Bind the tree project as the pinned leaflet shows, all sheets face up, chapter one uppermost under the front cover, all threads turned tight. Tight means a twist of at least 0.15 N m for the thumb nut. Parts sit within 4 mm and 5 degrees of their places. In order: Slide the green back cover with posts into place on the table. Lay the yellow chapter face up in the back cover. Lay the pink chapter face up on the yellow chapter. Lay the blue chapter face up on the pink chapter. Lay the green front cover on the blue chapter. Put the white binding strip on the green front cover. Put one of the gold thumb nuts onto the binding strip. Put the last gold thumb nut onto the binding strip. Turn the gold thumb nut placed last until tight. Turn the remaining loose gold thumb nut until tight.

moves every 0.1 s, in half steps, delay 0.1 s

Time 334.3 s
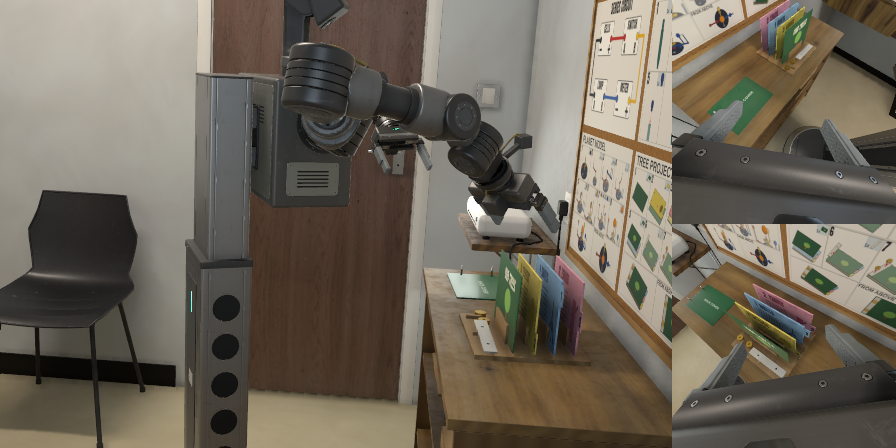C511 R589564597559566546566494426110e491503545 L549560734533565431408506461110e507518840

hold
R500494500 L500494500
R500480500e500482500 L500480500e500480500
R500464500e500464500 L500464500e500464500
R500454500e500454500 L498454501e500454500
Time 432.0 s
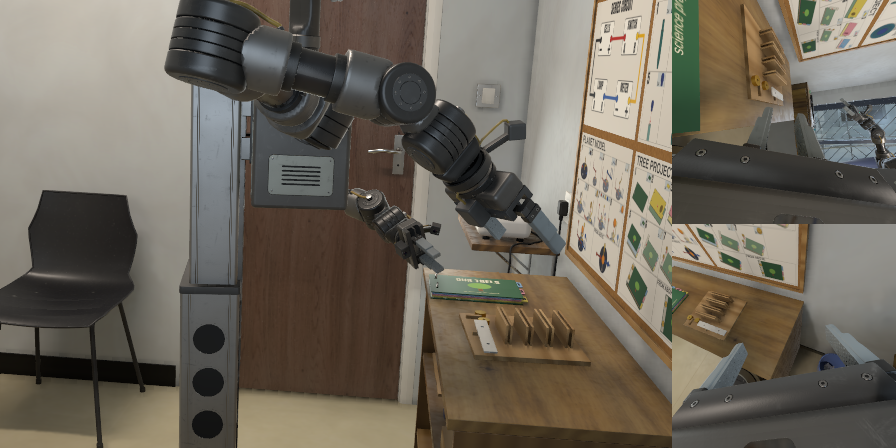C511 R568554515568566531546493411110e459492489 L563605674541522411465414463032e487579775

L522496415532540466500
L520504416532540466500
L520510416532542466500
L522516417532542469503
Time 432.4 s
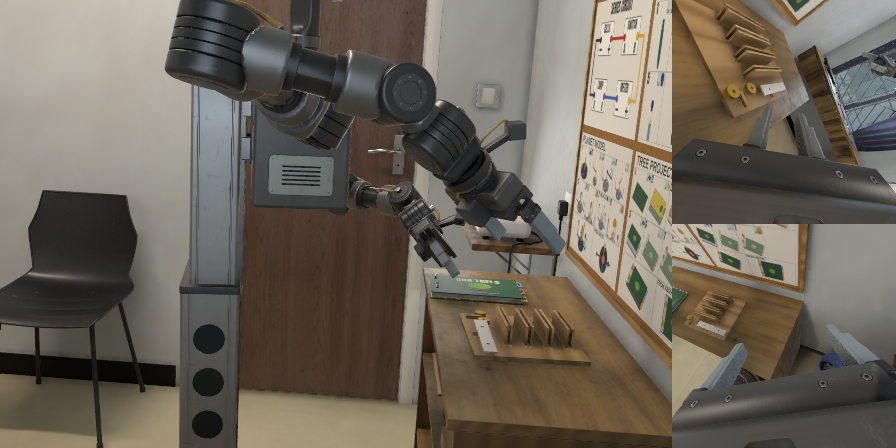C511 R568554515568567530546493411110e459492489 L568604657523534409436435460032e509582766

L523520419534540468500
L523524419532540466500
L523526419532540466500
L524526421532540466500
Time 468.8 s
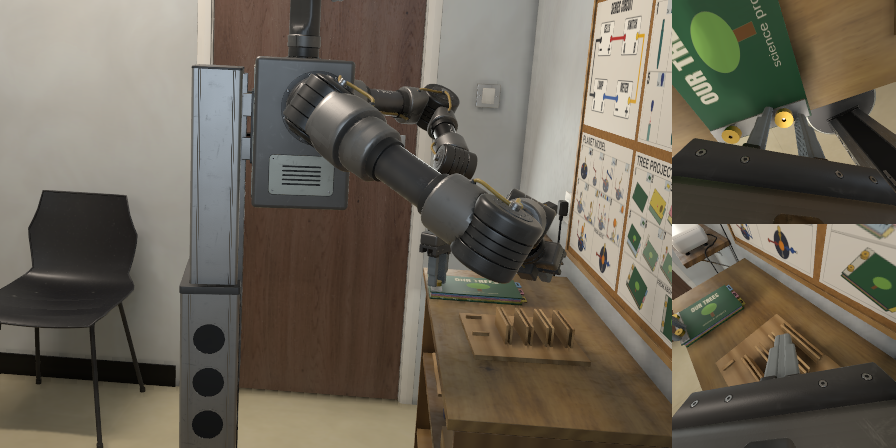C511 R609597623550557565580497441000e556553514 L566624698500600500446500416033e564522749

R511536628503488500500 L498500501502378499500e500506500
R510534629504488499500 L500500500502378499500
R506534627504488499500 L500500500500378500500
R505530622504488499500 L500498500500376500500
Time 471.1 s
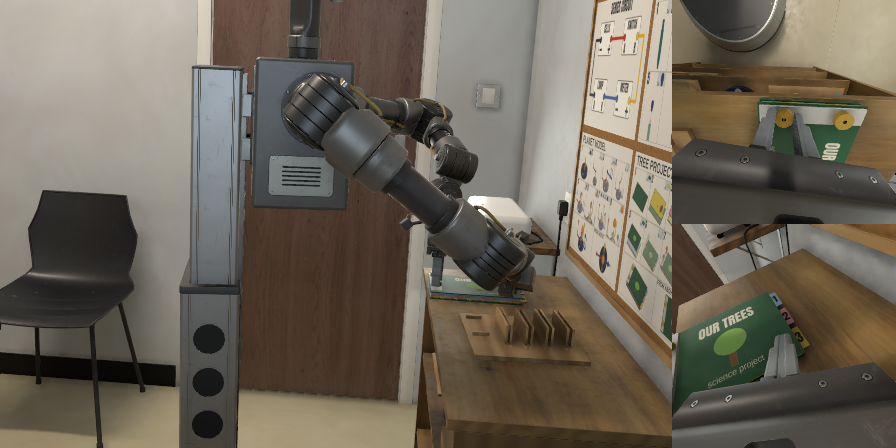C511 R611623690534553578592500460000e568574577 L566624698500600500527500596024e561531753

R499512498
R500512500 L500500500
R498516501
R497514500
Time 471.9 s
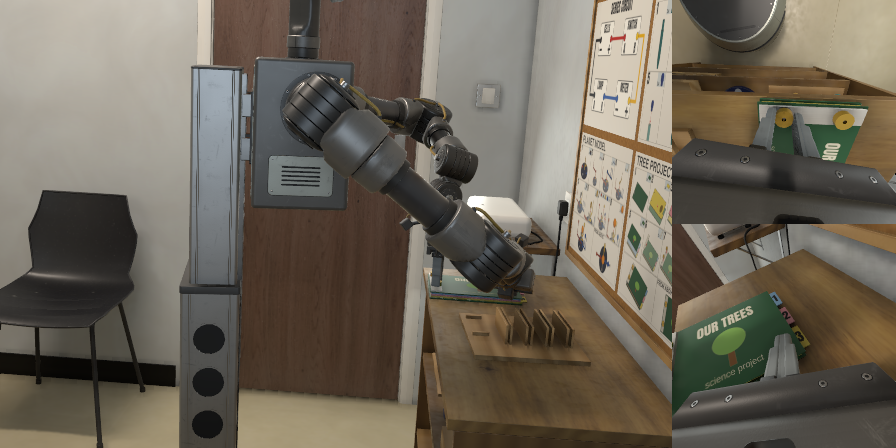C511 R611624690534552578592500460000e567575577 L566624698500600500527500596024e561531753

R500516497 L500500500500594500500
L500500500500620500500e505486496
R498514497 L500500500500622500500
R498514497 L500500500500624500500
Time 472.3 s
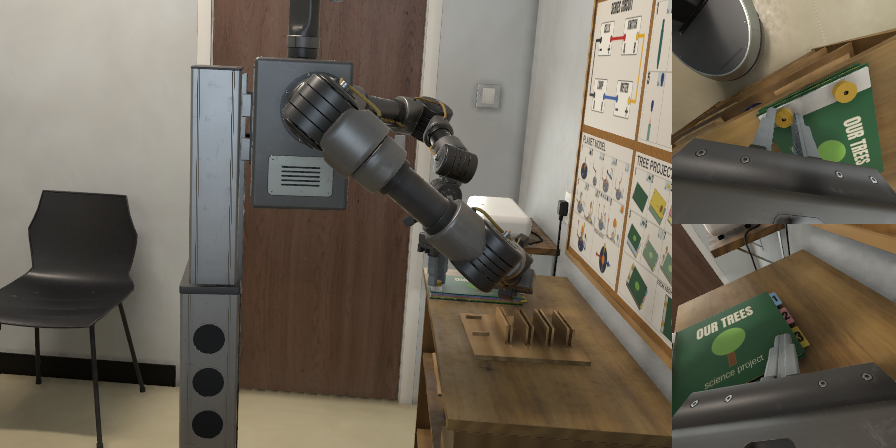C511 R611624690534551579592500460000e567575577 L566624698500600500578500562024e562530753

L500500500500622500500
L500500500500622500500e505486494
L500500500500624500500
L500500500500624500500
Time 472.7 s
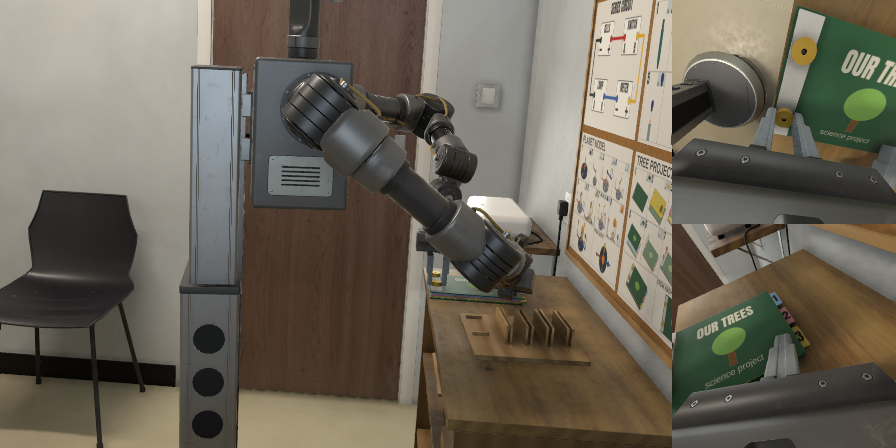C511 R611624690534552578592500460000e567575577 L566624698500600500598500482024e562528752

L500500500500622500500
L500500500500622500500e505484494
L500500500500624500500
L500500500500624500500
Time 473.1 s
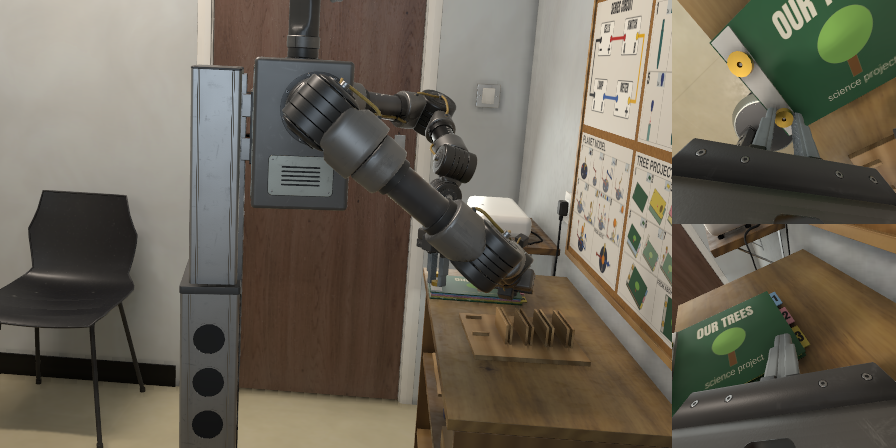C511 R611624690534552578592500460000e567575577 L566624698500600500550500413024e563526751

L500500500500622500500
L500500500500622500500
L500500500500622500500e506484491
L500500500500622500500
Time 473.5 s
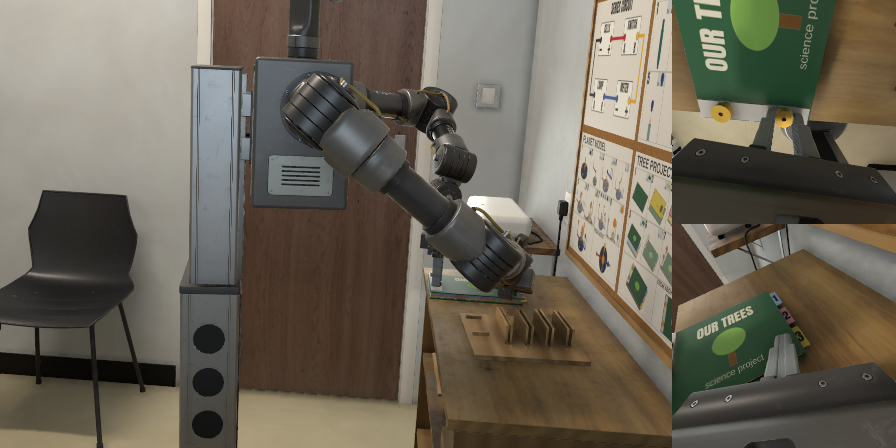C511 R611624690534552578592500460000e567575577 L566624698500600500468500405024e564524750

L500500500500622500500
L500500500500624500500
L500500500500622500500
L500500500500622500500e507482492
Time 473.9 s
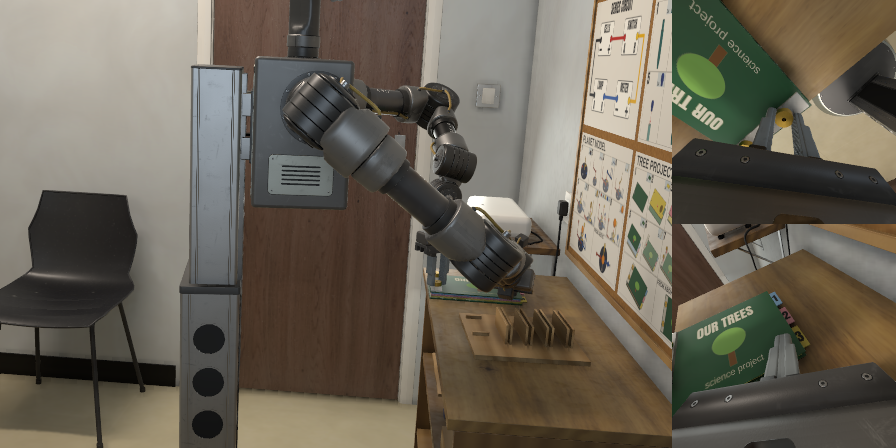C511 R611624690534552578592500460000e567575577 L566624698500600500407500462024e565521749

L500500500500622500500
L500500500500624500500
L500500500500624500500
L500500500500624500500e506486491
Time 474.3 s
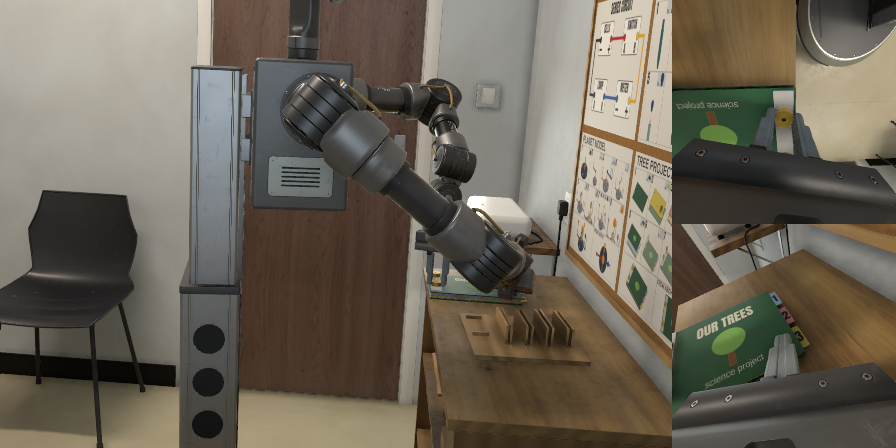C511 R611624690534552578592500460000e567575577 L566624698500600500411500545024e566519747

L500500500500614500510
L500500500500576500508
hold
L503500500500506500500
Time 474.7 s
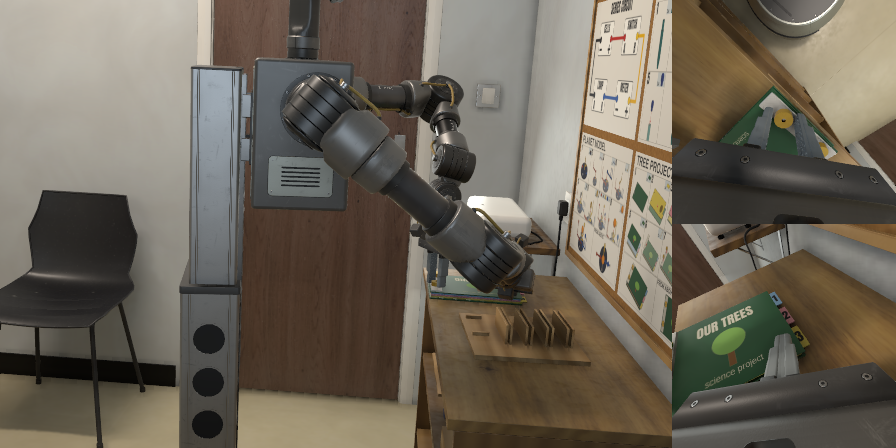C511 R611624690534552578592500460000e567575577 L566624698500600500456500590032e566517746

L503500500500492500500
L503500500500452500500
L501502502500408500500
L501502502500382500500e498508507
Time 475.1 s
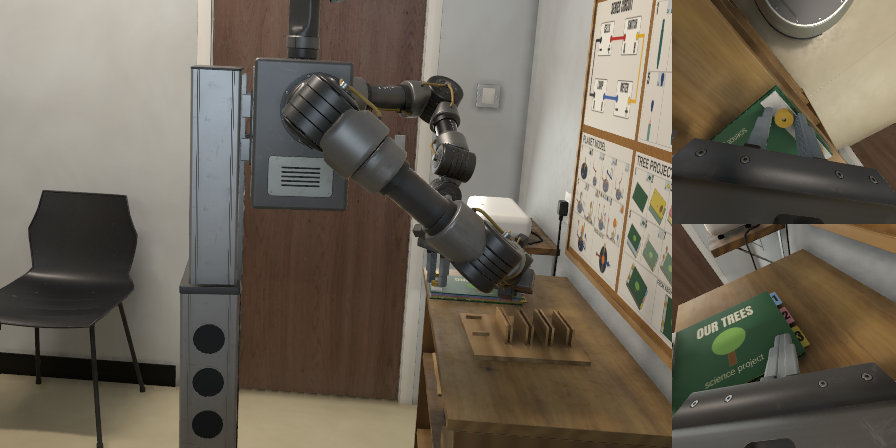C511 R611624690534552578592500460000e567575577 L566624698500600500439500579032e566517746

L501502502500378500500
L502500499500376500500
L502500499500378500500
L503500500500378500500e496510508
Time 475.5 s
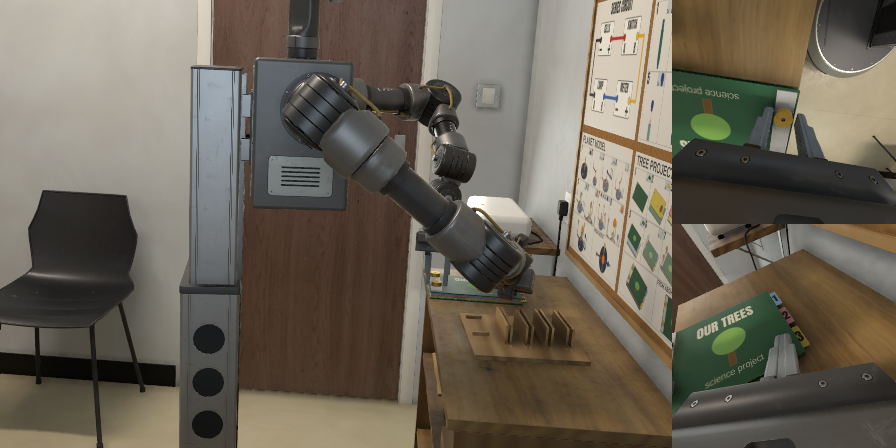C511 R611624690534552578592500460000e567575577 L566624698500600500400500506032e565519748

L501502502500378500500
L501502502500378500500
L501502502500376500500e496510505
L503500500500378500500
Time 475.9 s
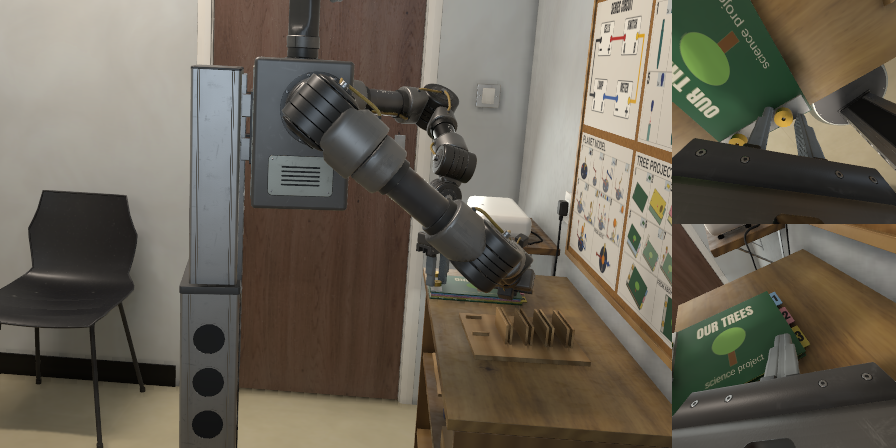C511 R611624690534552578592500460000e567575577 L566624698500600500430500429032e564522749

L502500499500378500500
R500514497 L500502500500378500500
L501502502500376500500e497510502
L501500502500378500500
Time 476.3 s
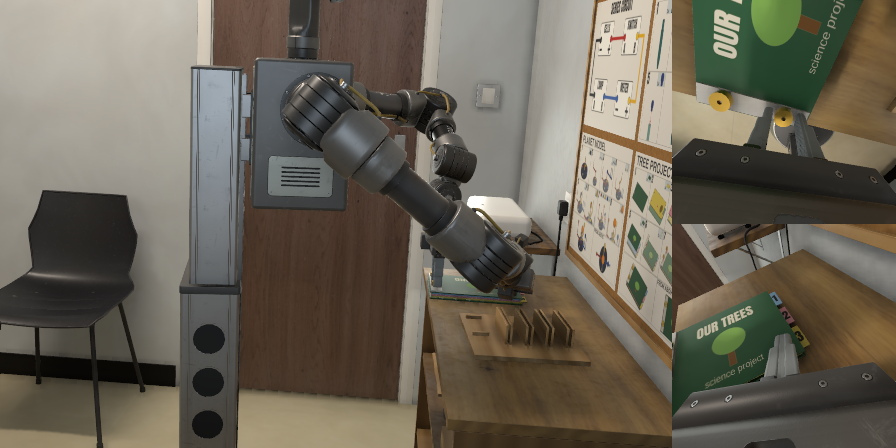C511 R611624690534552578592500460000e567575577 L566624698500600500508500400032e564524751

L502500499500376500500
L500502500501378502500
L501502502501378502500e499510498
L503500500500378500500
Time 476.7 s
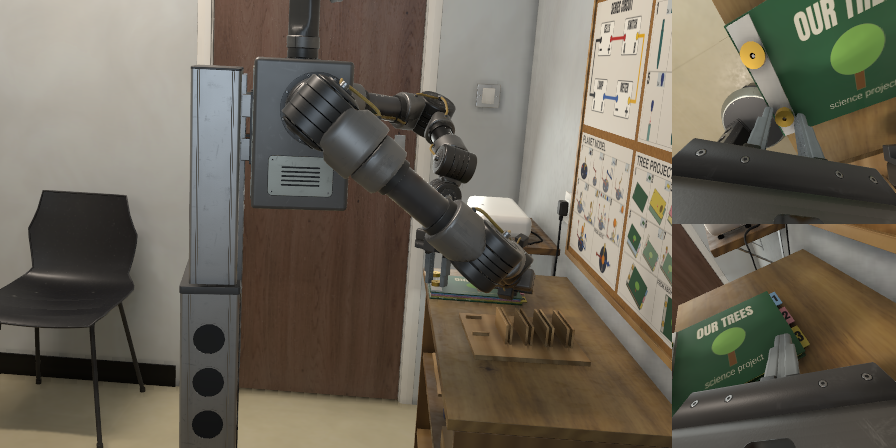C511 R611624690534552578592500460000e567575577 L566624698500600500581500441032e563527751

L501500502500376500500
L500502500500376500500e498506501
L501502502500378500500
L503500500500378500500
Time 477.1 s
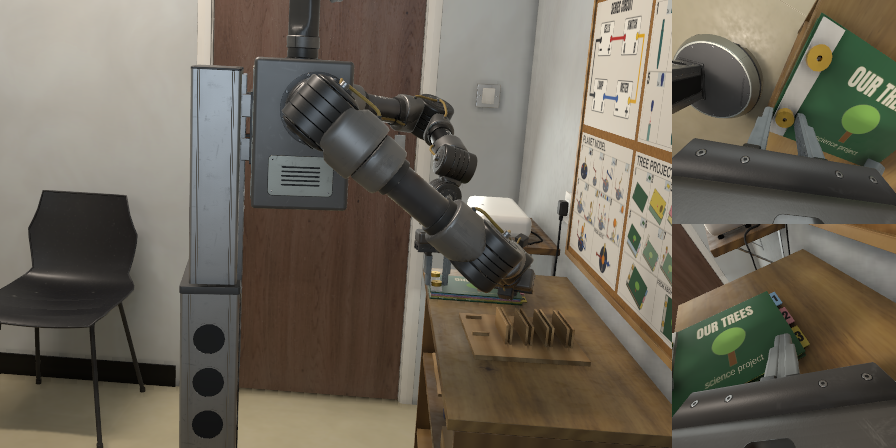C511 R611624690534552578592500460000e567575577 L566624698500600500597500522032e562528752

L503500500500384500482
L502502499500424500500
hold
hold
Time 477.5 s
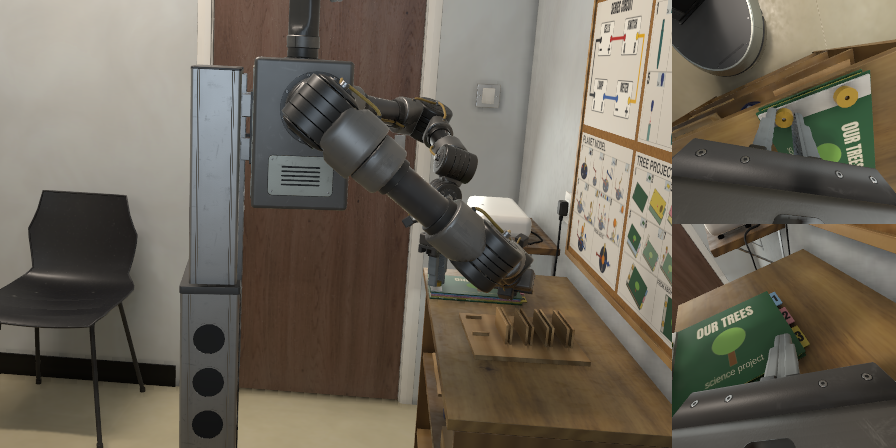C511 R611624690534552578592500460000e567575577 L566624698500600500564500577023e562530753

hold
hold
L500500500500548500500
L500500500500594500500e505486496
L500500500501620502500
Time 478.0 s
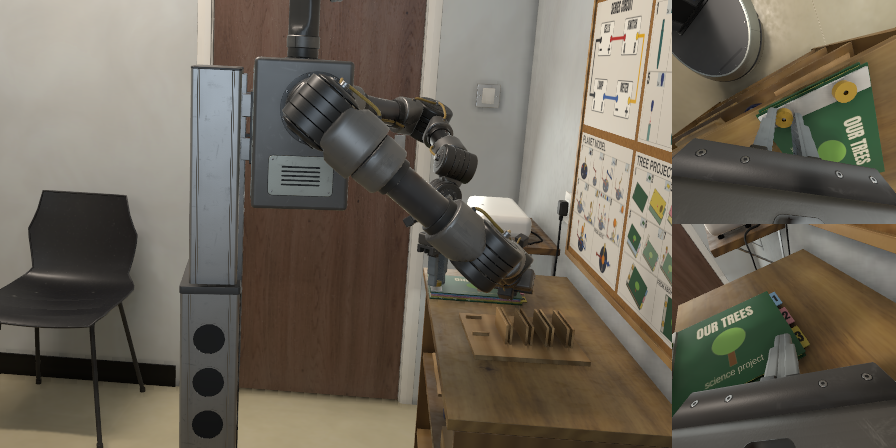C511 R611624690534552578592500460000e567575577 L566624698500600500578500563022e562530753

L500500500501622502500
L500500500500624500500
L500500500500622500500e503488500
L500500500500624500500
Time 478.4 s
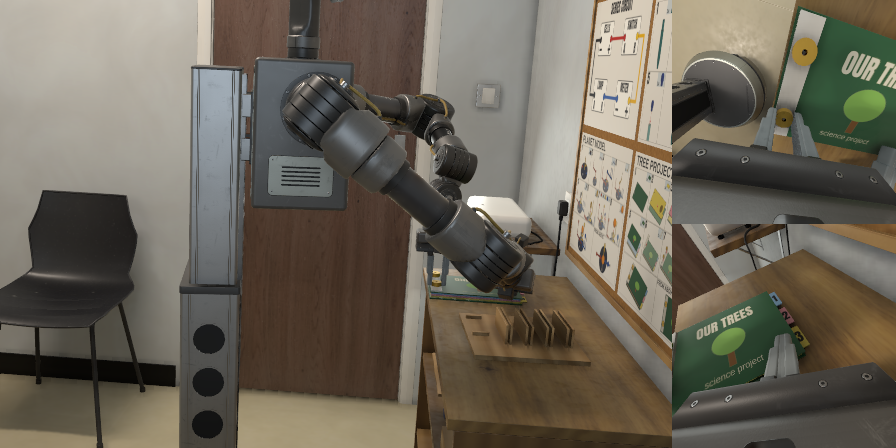C511 R611624690534552578592500460000e567575577 L566624698500600500599500483022e562528752

L500500500500624500500
L500500500500622500500e505484494
L500500500500622500500
L500500500500624500500
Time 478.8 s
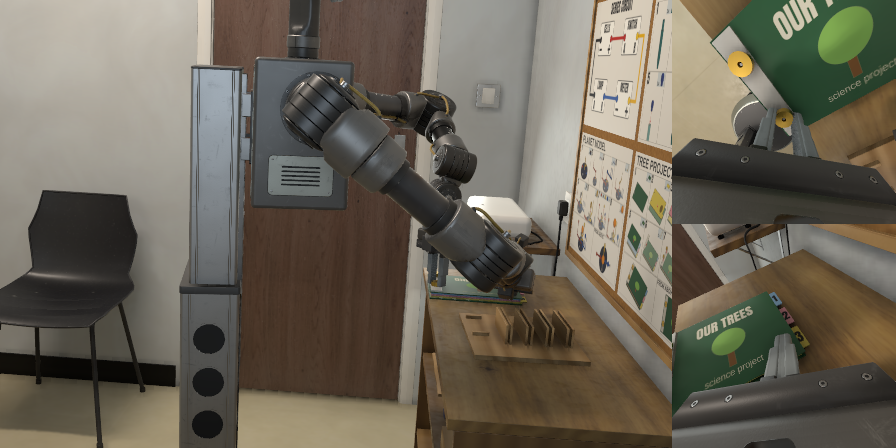C511 R611624690534552578592500460000e567575577 L566624698500600500552500414022e563526751

L500500500500624500500
L500500500500624500500
L500500500500624500500e505484494
L501500502500622500500
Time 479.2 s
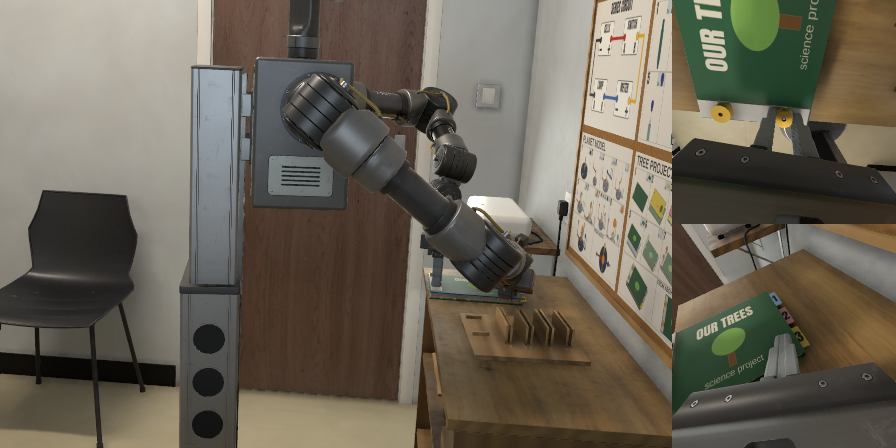C511 R611624690534552578592500460000e567575577 L566624698500600500468500405022e564524750

L501500502500622500500
L501500502500622500500
L501500502500622500500e505486489
L501500502500624500500
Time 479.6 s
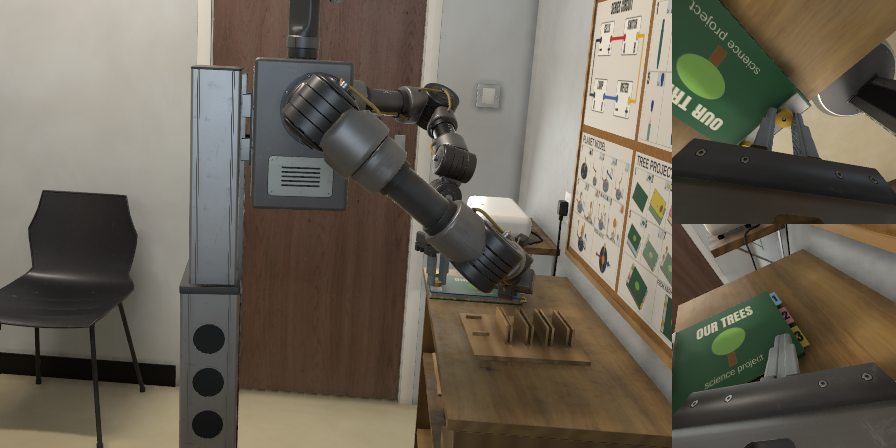C511 R611624690534552578592500460000e567575577 L566624698500600500408500462022e565522749

L501500502500624500500
L501500502500624500500
L501500502500622500500e506484491
L501500502500622500500
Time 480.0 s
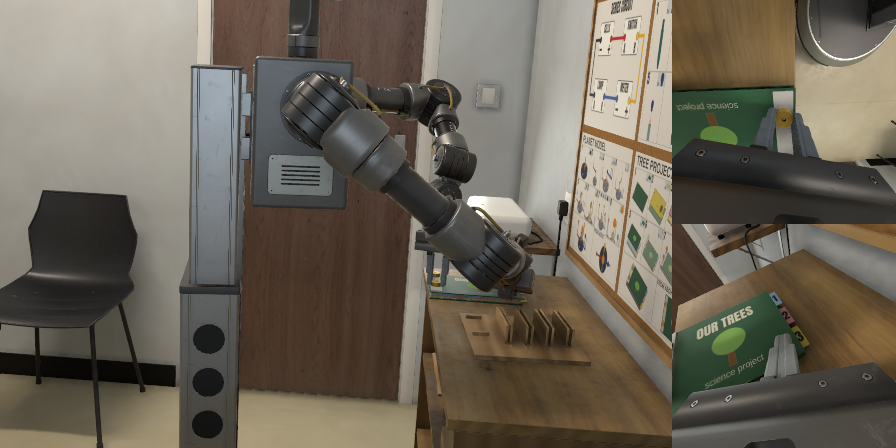C511 R611624690534552578592500460000e567575577 L566624698500600500411500545022e565519748

L501500502500614500510
L501500502500576500500
hold
L502502499500506500500
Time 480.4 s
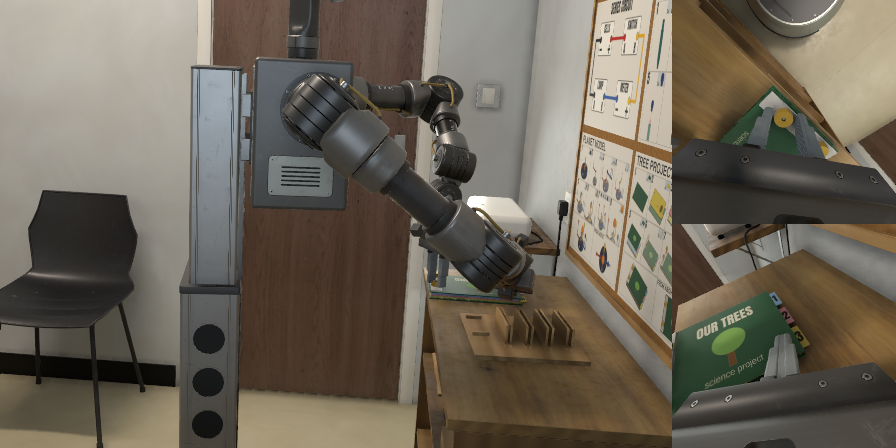C511 R611624690534552578592500460000e567575577 L566624698499600500456500590032e566517746

L502502499500492500500
L503502500500452500500
L501500502500408500500e498504507
L501500502500384500500
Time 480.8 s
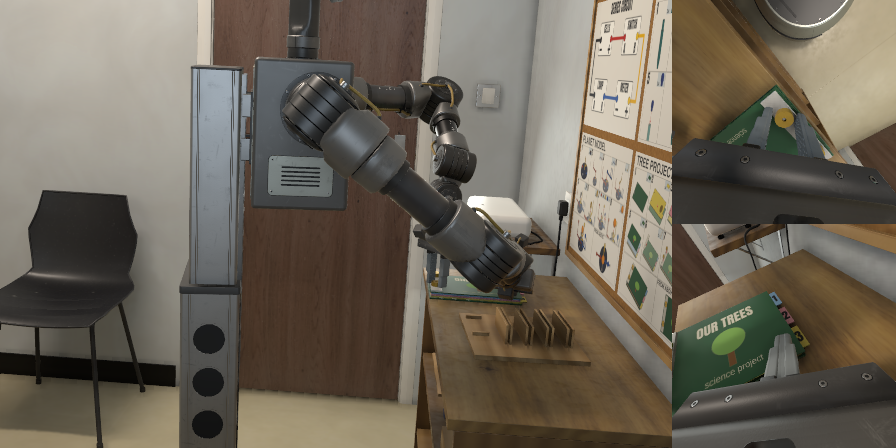C511 R611624690534552578592500460000e567575577 L566624698500600500439500579032e566517746

L500500500500378500500
L500502500500376500500
L503502500500376500500e496512505
L503502500500376500500
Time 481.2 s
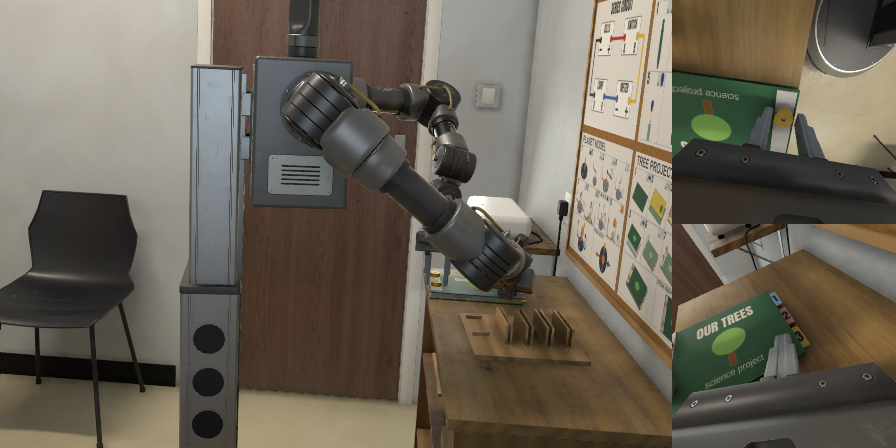C511 R611624690534552578592500460000e567575577 L566624698500600500400500507032e565520748

L503500500500378500500
L500500500500378500500
L501502502500378500500e497510502
L501500502500376500500
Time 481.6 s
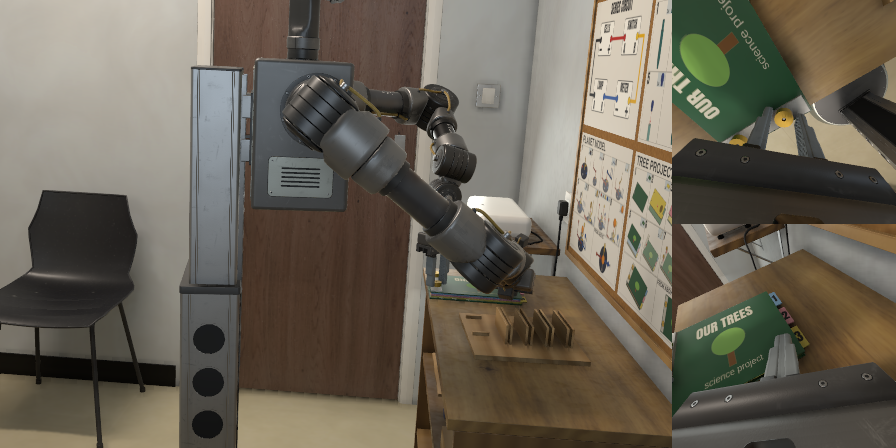C511 R611624690534552578592500460000e567575577 L566624698500600500429500429032e564522750

L501500502500378500500
L500502500500378500500
R499516498 L502502499500376500500e499510498
L503502500501376502500
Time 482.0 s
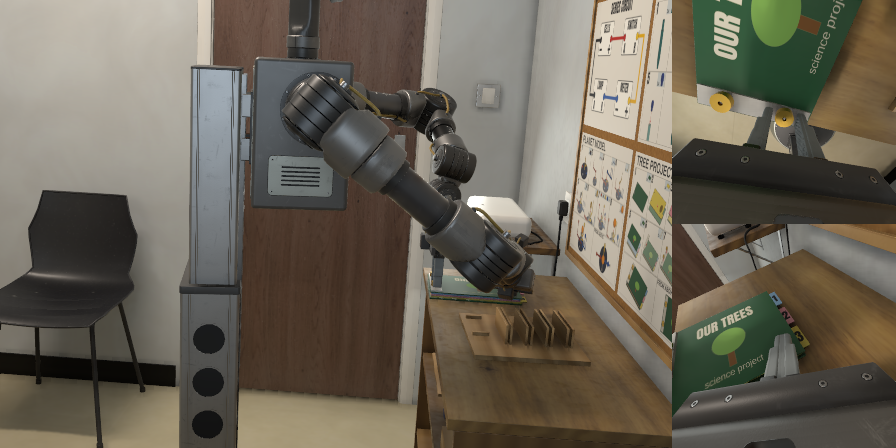C511 R611624690534552578592500460000e567575577 L566624698500600500508500400032e563525751

L503500500500378500500
L501500502500378500500e497510502
L500500500500378500500
L502502499500378500500
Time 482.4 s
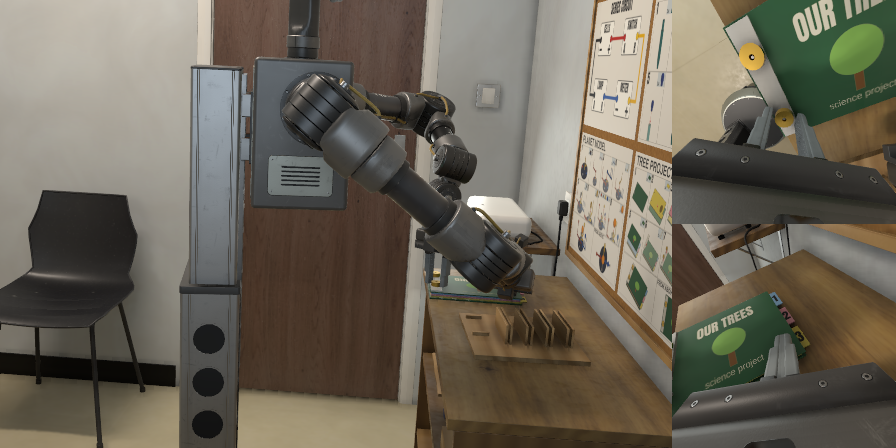C511 R611624690534551579592500460000e567575577 L566624698500600500580500440032e563526751

L501502502500378500500e497510502
L501502502500378500500
L501500502500378500500
L503500500500378500500
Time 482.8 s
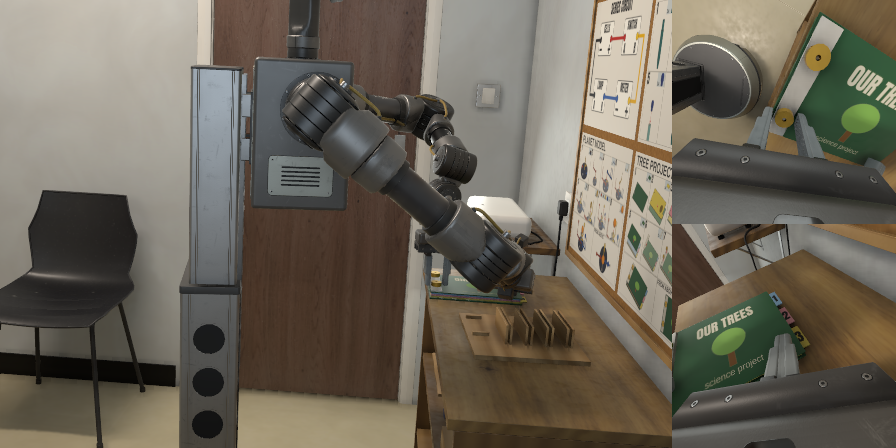C511 R611624690534551579592500460000e567575577 L566624698500600500598500522032e562529752

L503502500500378500500e498506501
L501502502498378501500
L502500499498386501482
L500500500500426500500
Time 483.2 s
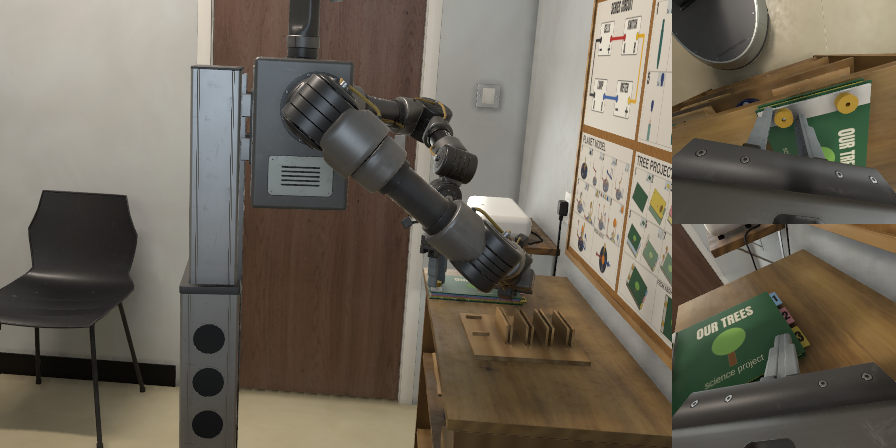C511 R611624690534551579592500460000e567575577 L566624698500600500548500588032e562531753

L500502500500468500500
hold
hold
L503502500500502500491
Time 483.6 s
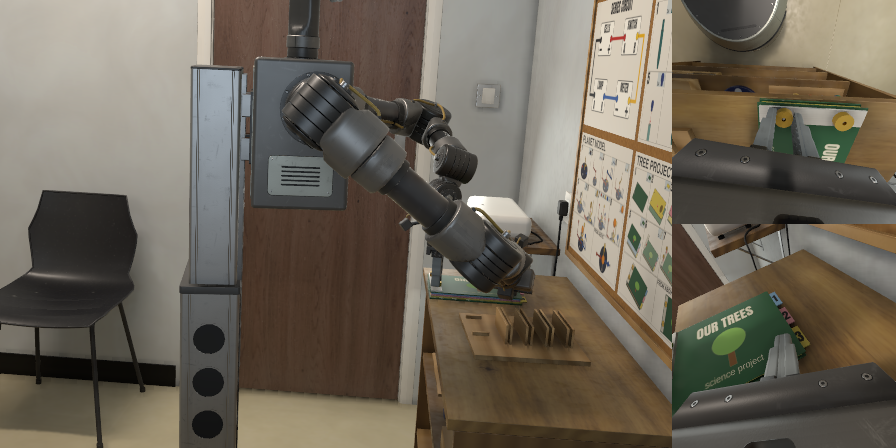C511 R611624690534551579592500460000e567575577 L566624698500600500526500597022e561532753

hold
hold
L503502500500548500500
L503502500500594500500e505488494
